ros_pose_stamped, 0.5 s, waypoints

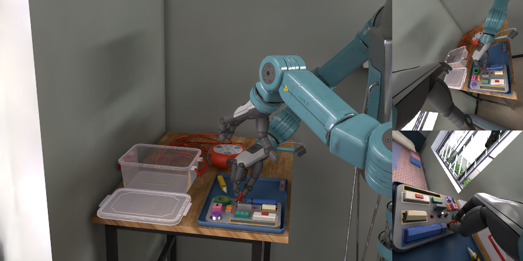R 439 29 43, 20 20 -96, 69 67 28, 1, tips 15 35 124, 16 58 125, 7 44 63. L 405 216 225, 0 0 -100, -71 71 0, 96, tips 15 36 106, 21 -129 107, 4 -130 108. Base. Camera 320 1250 598, 18 -94 -30, -98 -20 1
right_pose: {position: {x: 0.4390, y: 0.0289, z: 0.0429}, orientation: {x: 0.386, y: 0.912, z: 0.130, w: 0.052}}
right_gripper: {position: 0.0010}
right_thumb: {thumb_x: 0.0149, thumb_y: 0.0349, thumb_z: 0.1241}
right_index: {index_x: 0.0158, index_y: 0.0577, index_z: 0.1252}
right_middle: {middle_x: 0.0067, middle_y: 0.0440, middle_z: 0.0633}
left_pose: {position: {x: 0.4051, y: 0.2163, z: 0.2246}, orientation: {x: -0.383, y: 0.924, z: -0.001, w: 0.001}}
left_gripper: {position: 0.0960}
left_thumb: {thumb_x: 0.0150, thumb_y: 0.0363, thumb_z: 0.1059}
left_index: {index_x: 0.0211, index_y: -0.1294, index_z: 0.1071}
left_middle: {middle_x: 0.0040, middle_y: -0.1305, middle_z: 0.1080}
base: {forward: 0.0000, left: 0.0000, turn_left: 0.000}

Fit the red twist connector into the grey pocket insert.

right_pose: {position: {x: 0.4380, y: 0.0275, z: 0.0383}, orientation: {x: 0.386, y: 0.912, z: 0.130, w: 0.053}}
right_gripper: {position: 0.0000}
right_thumb: {thumb_x: 0.0170, thumb_y: 0.0507, thumb_z: 0.1189}
right_index: {index_x: 0.0186, index_y: 0.0431, index_z: 0.1200}
right_middle: {middle_x: 0.0066, middle_y: 0.0440, middle_z: 0.0631}
left_thumb: {thumb_x: 0.0148, thumb_y: 0.0367, thumb_z: 0.1066}
left_middle: {middle_x: 0.0040, middle_y: -0.1305, middle_z: 0.1079}
